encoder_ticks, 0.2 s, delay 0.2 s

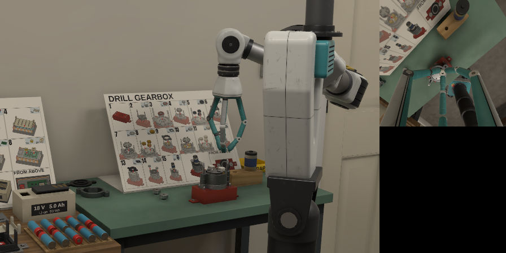R joints -42 67 58 129 -99 111 43, 261 -442 144, 1 -5 -100, -91 41 -3, 13, tips 0 -13 199, 11 6 200, -12 7 199. Torso joints 386. Base. Camera -153 1188 500, 30 -94 -18, -95 -31 4
1572,2808,2710,3516,920,3306,2536,13,0,-13,199,11,6,200,-12,7,199,386,0,0,2048

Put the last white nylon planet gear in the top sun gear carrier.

1603,2910,2622,3533,964,3247,2828,0,0,-10,198,6,3,198,-6,4,198,386,0,0,2048
